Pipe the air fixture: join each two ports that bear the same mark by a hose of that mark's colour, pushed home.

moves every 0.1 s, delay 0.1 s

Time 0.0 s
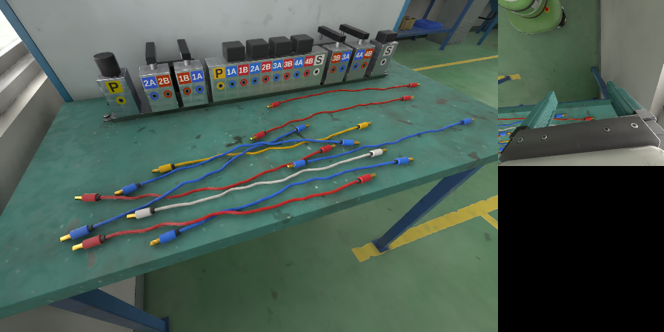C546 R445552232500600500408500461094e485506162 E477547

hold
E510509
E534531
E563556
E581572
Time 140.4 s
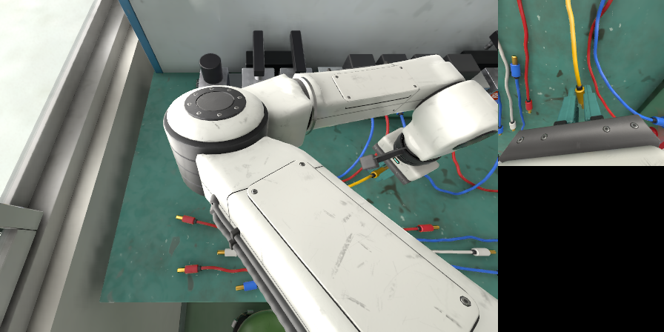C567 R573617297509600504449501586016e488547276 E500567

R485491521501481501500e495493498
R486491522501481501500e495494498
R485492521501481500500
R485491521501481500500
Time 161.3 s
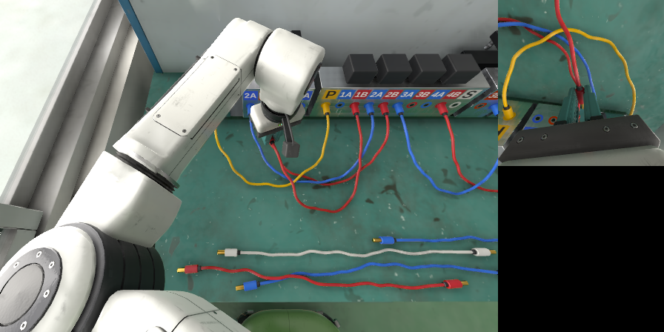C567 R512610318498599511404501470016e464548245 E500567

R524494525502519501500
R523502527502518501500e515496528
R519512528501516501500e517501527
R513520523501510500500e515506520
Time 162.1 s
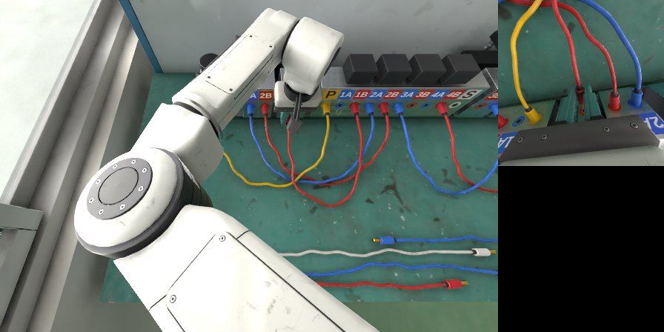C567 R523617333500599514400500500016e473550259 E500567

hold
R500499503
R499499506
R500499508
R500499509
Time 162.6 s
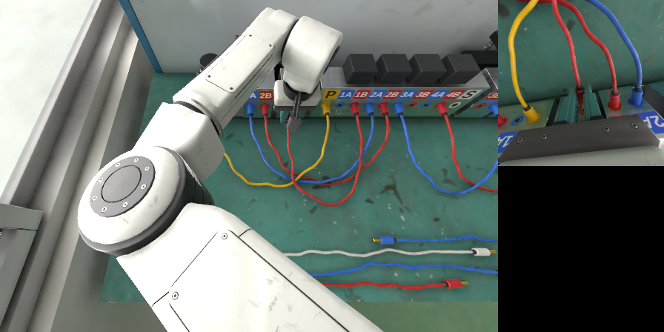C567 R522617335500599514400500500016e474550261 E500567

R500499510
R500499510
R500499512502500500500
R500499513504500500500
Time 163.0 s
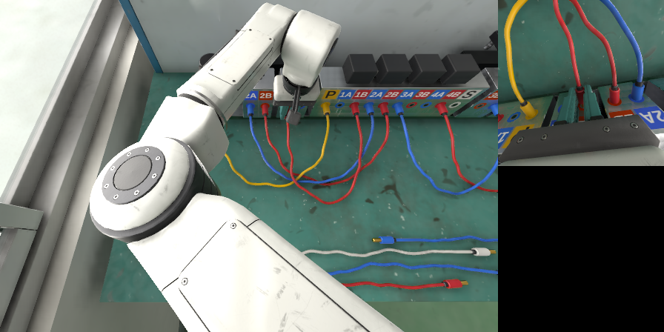C567 R522617339500599513400500500016e476550263 E500567

R500498514506500500500
R499497517507500500500
R499497517
hold
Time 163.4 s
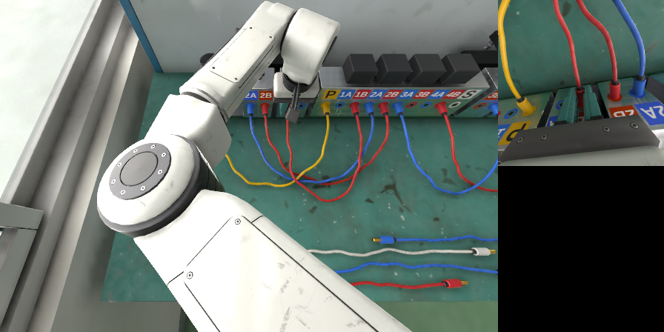C567 R522617341500599515400500500016e476551264 E500567

hold
R500498506503500500500
R500499501500500500512
R500499499
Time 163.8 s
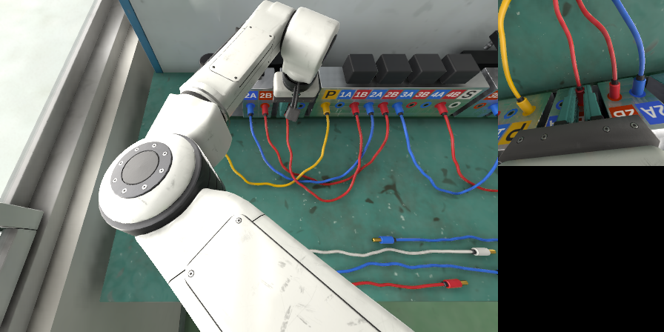C567 R522617340500599513400500500016e477550264 E500567

R500500500501500500500
hold
hold
R500499500500500500500
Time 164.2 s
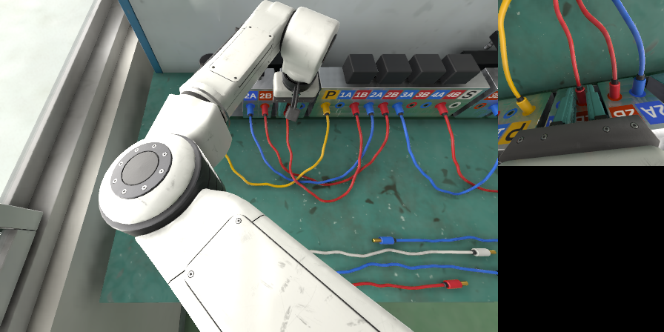C567 R522617340500599514400500500028e476550264 E500567

R500497499500500500503
R501487495500501500500e496490500
R503477490499502500500
R510479480498508501500
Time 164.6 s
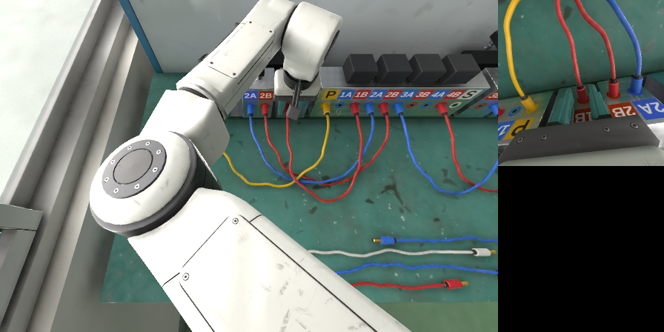C567 R523612338500599513400500502031e475547263 E500567

R519490471497514502500
R523499466496518502500
R524503466496519501500e498498498
R524505467496519501500
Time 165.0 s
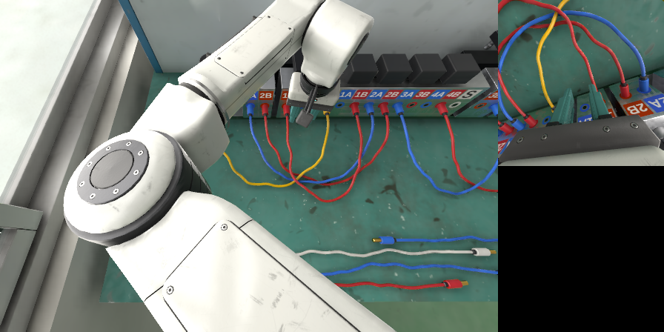C567 R532610325501600509403498525031e473546262 E500567

R524506467496519501500
R524506467495519500500
R524506467495519500500
R524505467496518500500
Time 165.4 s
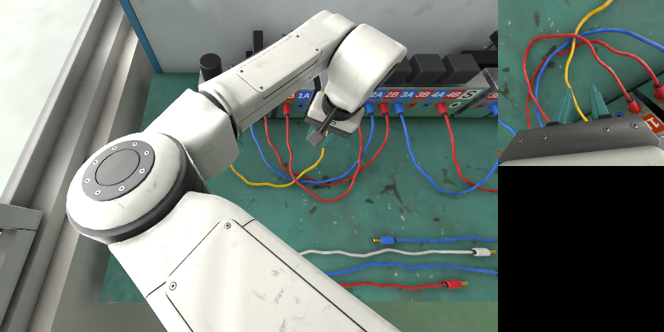C567 R542613311501600502414500551031e474547262 E500567

R524505467496518500500e504501505
R524505467496519499500e505501506
R524506467496519499500
R524506467496519499500
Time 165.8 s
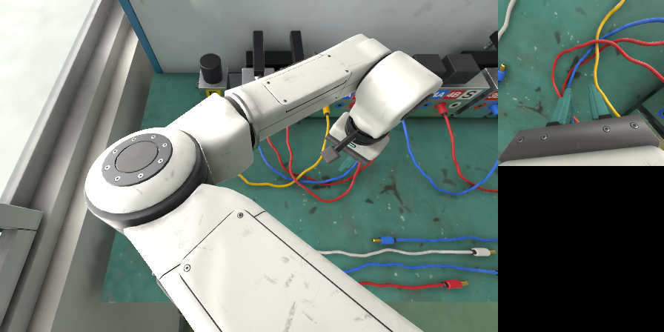C567 R552615298502600497431504572031e476548264 E500567

R524505467496518499500
R524505467496518498500
R524505467496519498500
R523505467496519498500e513506511
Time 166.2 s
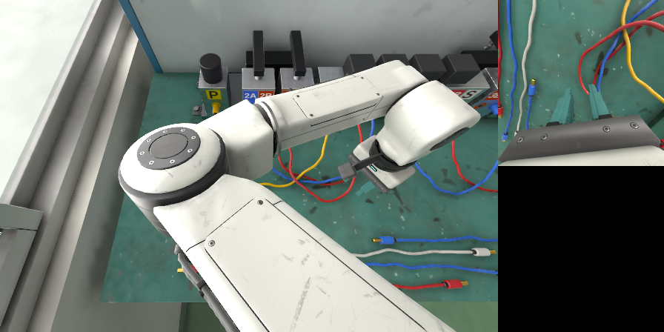C567 R562618284502600491453509588031e481551268 E500567

R524505467496518497500e515506512
R524506467496518497500
R524505467497518497500
R523505467497518497500
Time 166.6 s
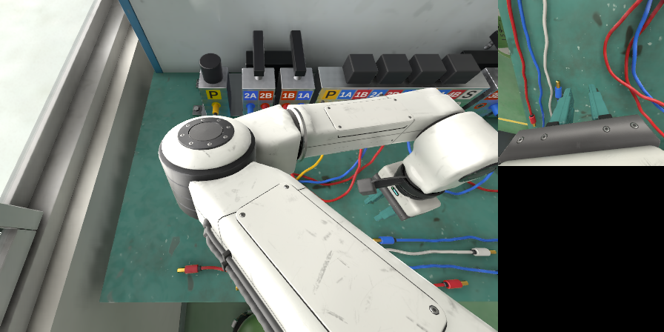C567 R572620270503599485479515596031e488555273 E500567

R522505469497517496500
R518508474497514497500
R513509481498510498500
R507506489499505499500
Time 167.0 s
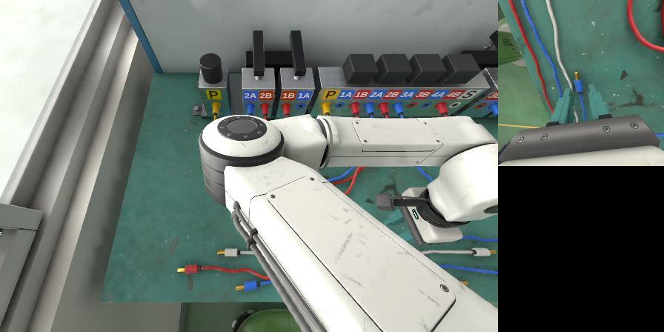C567 R579623259503598481499519598031e495560277 E500567

R502502496499502499500
hold
hold
hold
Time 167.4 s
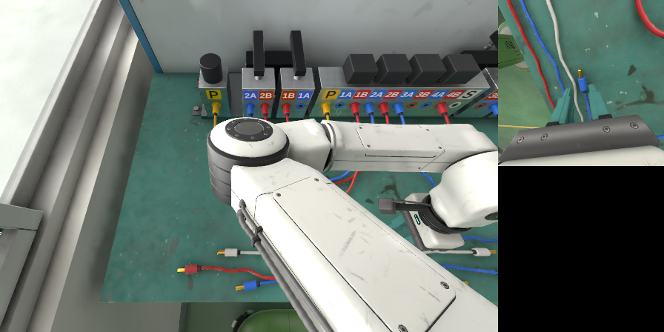C567 R580624258504598480502520598031e496560277 E500567

R501502501502500502497
R501505501503500504500
R501508500504500506500
R500509500505500508500
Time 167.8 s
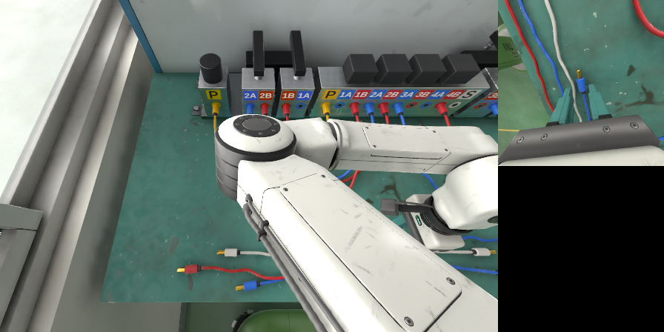C567 R580626258499599483501517599027e499561279 E500567

R500512500506500508500
R500514499505500506500
R500514498503500504500
R500512499
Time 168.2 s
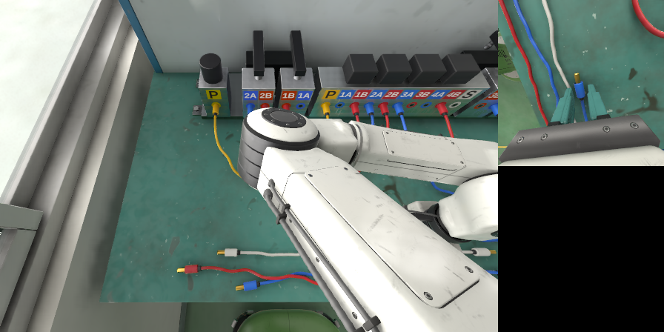C567 R580631258490599490499510599028e506562282 E500567

hold
R500502500
hold
R500500499500500500473
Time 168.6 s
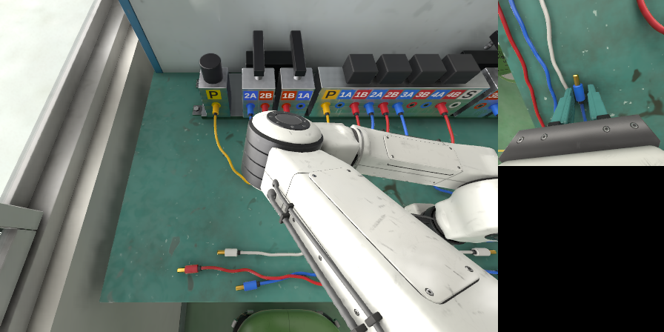C567 R580633258489599490499510599028e507563282 E500567

hold
hold
R500500500
hold
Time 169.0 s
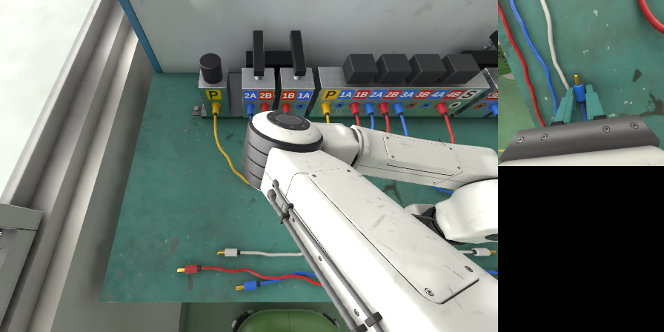C567 R580633257489599490499510599016e507563282 E500567

hold
R499493502500501500500
R498480506500502500500
R493474512500506499500
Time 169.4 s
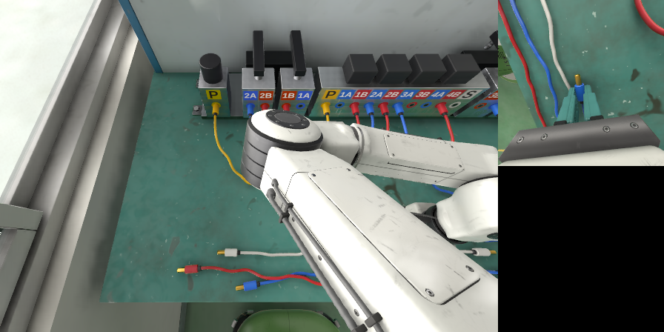C567 R580630258489599490501510599015e506561283 E500567

R487478521501513498500e483471504
R481485528501517497500e477468500
R480490531501519497500
R479492531501519497500
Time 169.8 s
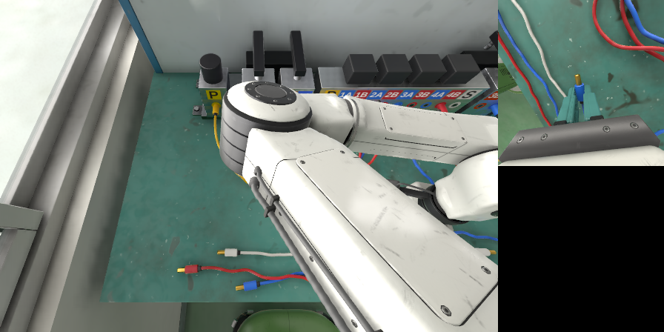C567 R573623269491599493523509597015e498549283 E500567

R480492530501519498500
R480491530501519498500
R480492530501520498500
R479492530501520498500
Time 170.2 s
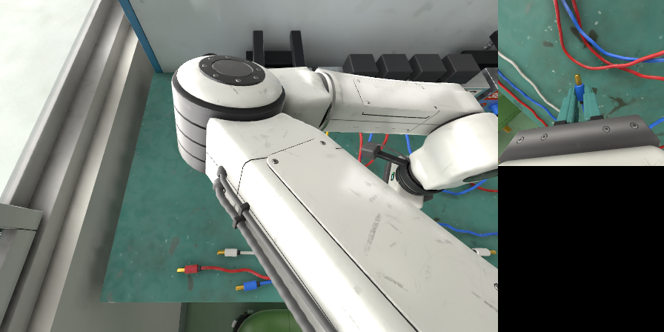C567 R564619282493600497549506587015e489539280 E500567

R479492530501519498500
R479491530502519498500
R480491530502520499500
R480492531502520499500e485497487
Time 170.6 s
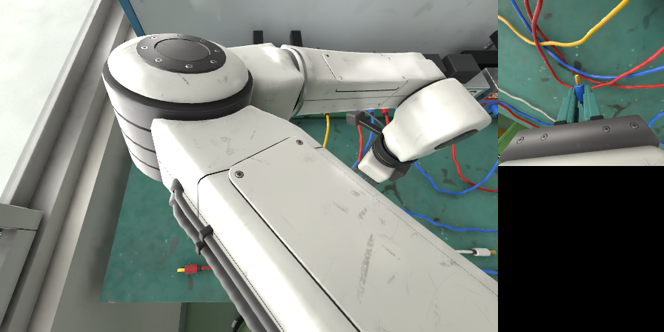C567 R556616295495600501572503569015e482532275 E500567

R480492531502520499500e485513483
R479492530502519499500e486511484
R480492529502519500500e490499490
R480492530502520500500e491499491
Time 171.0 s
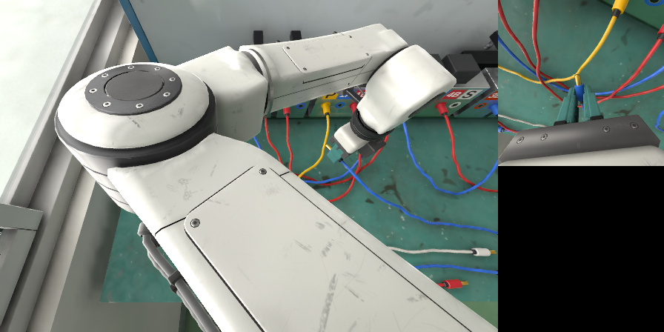C567 R546612309497600505590501544015e477535269 E500567

R480491530502520500500e493506491
R479492530502520500500e493503492
R480492530503520500500
R480497531503519500500
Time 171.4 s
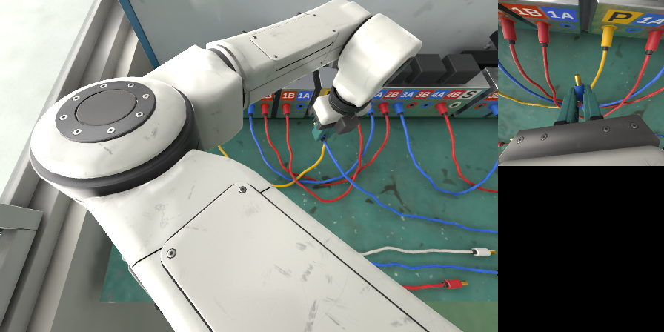C567 R539609320499600508598500519015e475535267 E500567

R481506534502517500500
R486516530502513500500
R493521521502508501500
R499518511
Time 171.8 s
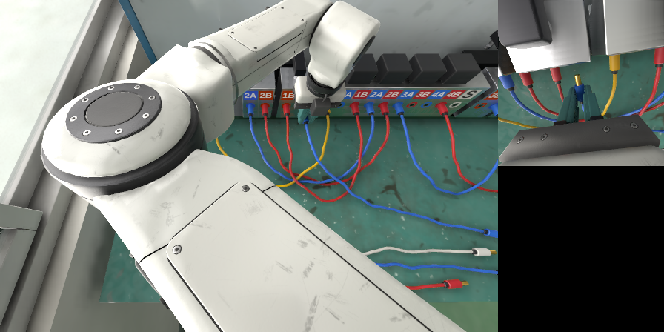C567 R533614332500599510600500501015e476538268 E500567

R500509505
R500502501
hold
hold
R500500502499500500500
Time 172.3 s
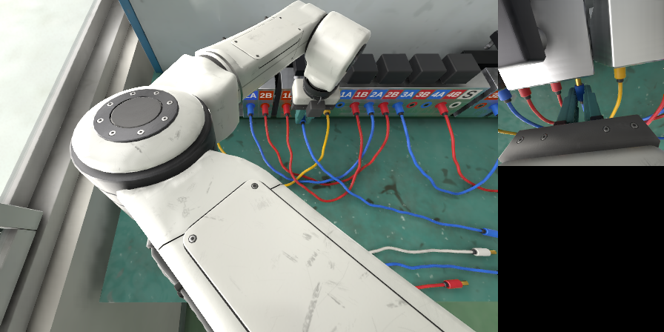C567 R532617334500599511600500500015e477540269 E500567

R500500505
R501500508
R501499509
R500499509
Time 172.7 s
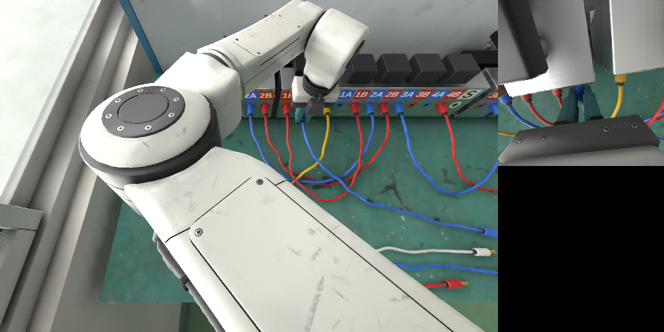C567 R533617336500600510600500500015e479540271 E500567

R500499511
R500499512503500500500
R500499514505500500500
R500498514505500500500e501498501
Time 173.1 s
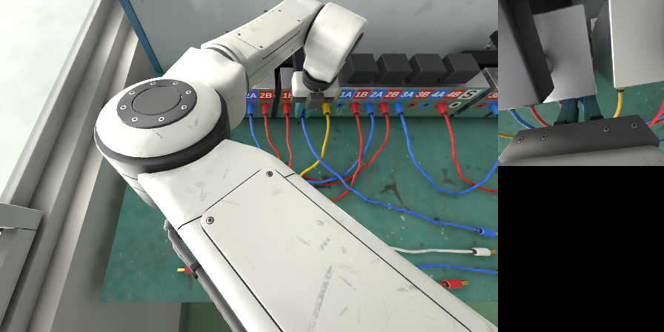C567 R533617339500599510600500500015e480540272 E500567

R500497517506500499500e502496503
R500497516e501497502
hold
hold
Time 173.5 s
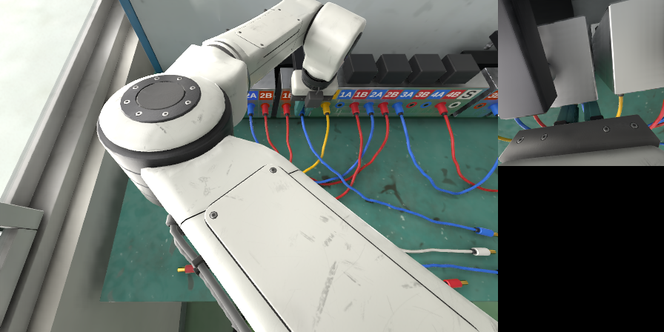C567 R533617341500599511600500500015e481540273 E500567

R500497512
hold
R500498509504500500500
R500499503501500500500
R500499500499500500512
R501500499
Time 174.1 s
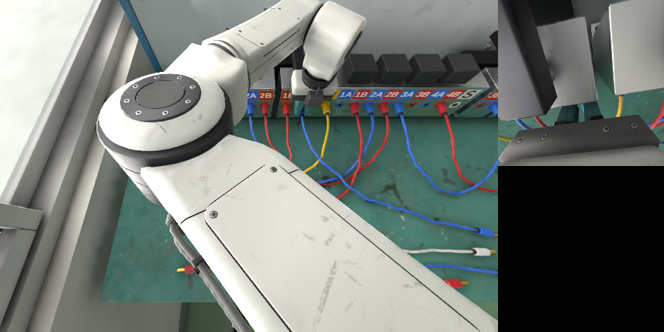C567 R532617340500600510600500500015e481539273 E500567

hold
R501500500
hold
hold
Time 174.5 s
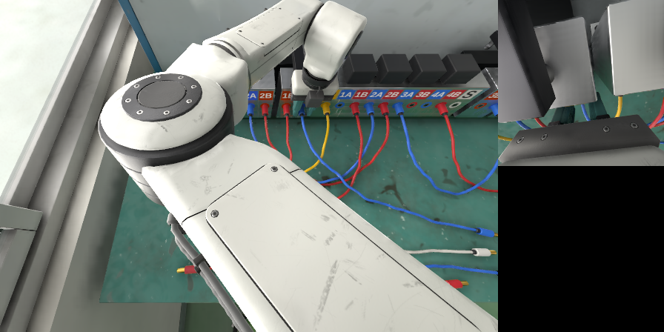C567 R533617340500599510600500500027e481539273 E500567

R500493498500500500503
R501481494500499500500
R510476487500496499500
R526481477499491497500
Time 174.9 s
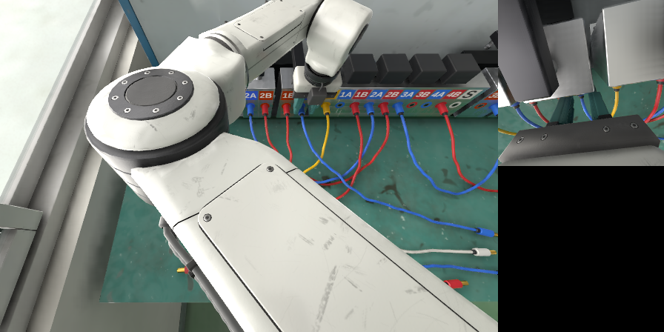C567 R534611338500599510600500502030e479537272 E500567

R539491471498487496500e504499504
R544498468497485496500e508503507
R545502468497485496500e511507509
R545503468497484496500e513510510
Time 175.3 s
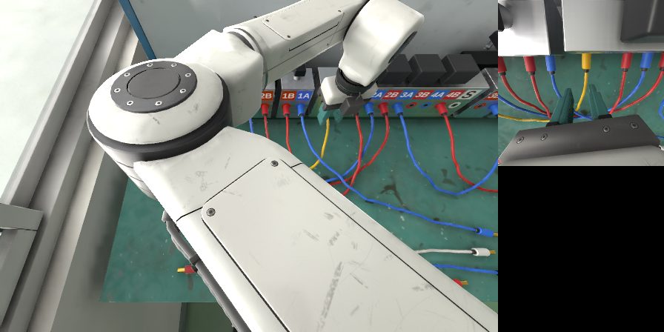C567 R551609325504600508597494523030e482538274 E500567

R545502468497484496500e515511511
R545501468497484496500e518512512
R546502468497485496500e520513513
R546502468496485496500e523513514
